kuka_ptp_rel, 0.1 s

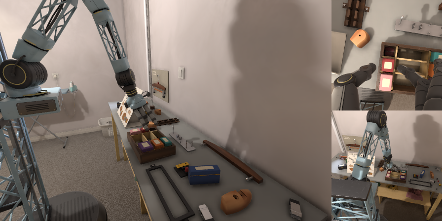R joints 23 32 2 132 104 5 -34, 583 -167 120, 31 0 -95, 0 -100 0, 57, tips 0 -41 176, 30 121 160, 0 39 178, -30 122 159. Torso joints 597. Camera 251 -1014 463, 48 83 -30, 86 -51 -2

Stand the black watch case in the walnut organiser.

PTP_REL {A1 1.06, A2 -1.55, A3 0.43, A4 1.31, A5 -5.01, A6 2.95, A7 -0.17}
GRIP(72.7)
SET_thumb({thumb_x 0.0, thumb_y -1.1, thumb_z 0.0})
SET_index({index_x 0.0, index_y 1.1, index_z -0.2})
SET_ring({ring_x 0.0, ring_y 0.2, ring_z -0.9})
